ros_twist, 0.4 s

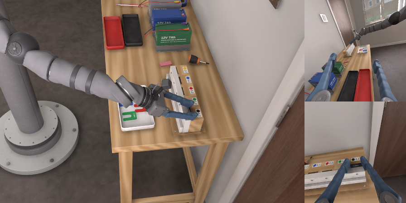R 900 -307 103, 84 30 -45, 34 -94 0, 36. L 472 180 217, 57 -81 -15, -78 -47 -42, 124. Camera 862 -1003 914, -9 65 -75, 98 20 6

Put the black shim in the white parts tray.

right_twist: {linear: {x: 0.001, y: -0.001, z: 0.069}, angular: {x: 0.00, y: 0.00, z: 0.00}}
right_gripper: {position: 0.027}
left_twist: {linear: {x: 0.000, y: 0.000, z: 0.000}, angular: {x: 0.00, y: 0.00, z: 0.00}}
left_gripper: {position: 0.124}
